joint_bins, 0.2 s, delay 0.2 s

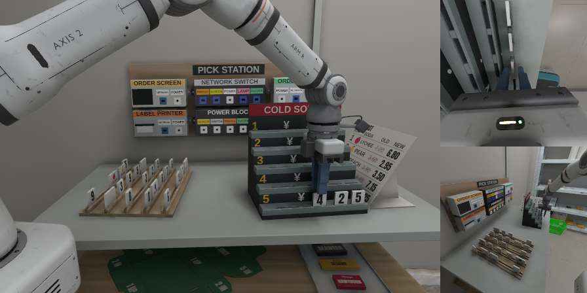R joints 54 52 73 0 55 21, 449 -536 75, 0 0 -100, -96 -26 0, 19. Torso joints 494. Camera -226 -404 337, 96 15 -24, 15 -99 -1

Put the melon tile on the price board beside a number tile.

121 110 159 128 115 113 45 128
